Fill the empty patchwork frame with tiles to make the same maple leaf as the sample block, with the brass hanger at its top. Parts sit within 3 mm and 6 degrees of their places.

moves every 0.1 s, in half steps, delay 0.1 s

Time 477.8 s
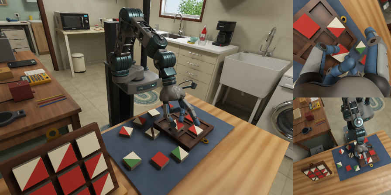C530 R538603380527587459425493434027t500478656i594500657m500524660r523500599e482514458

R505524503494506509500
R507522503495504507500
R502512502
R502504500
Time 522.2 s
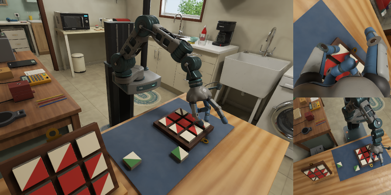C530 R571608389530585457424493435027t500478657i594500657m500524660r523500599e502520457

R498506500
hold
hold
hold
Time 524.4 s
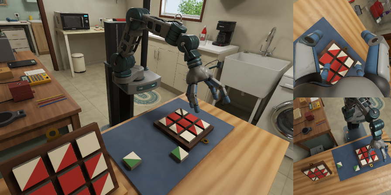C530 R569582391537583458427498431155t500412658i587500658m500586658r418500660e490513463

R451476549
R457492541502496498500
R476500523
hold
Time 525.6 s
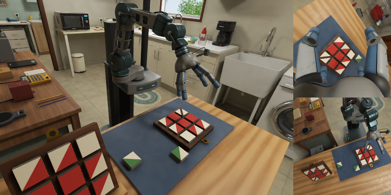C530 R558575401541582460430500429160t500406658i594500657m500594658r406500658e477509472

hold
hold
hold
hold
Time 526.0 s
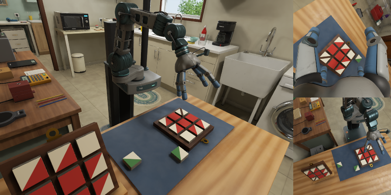C530 R558575401541582460430500429160t500406658i594500657m500594658r406500658e477509472

done
